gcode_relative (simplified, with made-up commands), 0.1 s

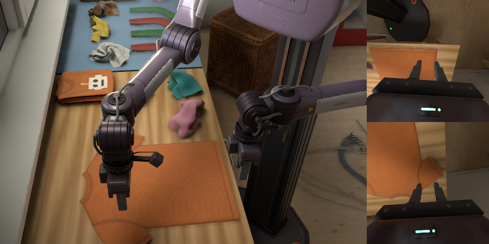R 560 -90 920, -1 0 -100, 71 71 0, 32. L 282 68 922, 0 0 -100, 71 71 0, 32. Base. Camera 954 429 1717, -58 -49 -65, -66 75 3

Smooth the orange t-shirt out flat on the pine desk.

T1 G91 G1 X0.2 Y0.7 Z0.0
T2 G91 G1 X0.0 Y0.4 Z0.0
M100 (base) 9.6 -4.4 1.6
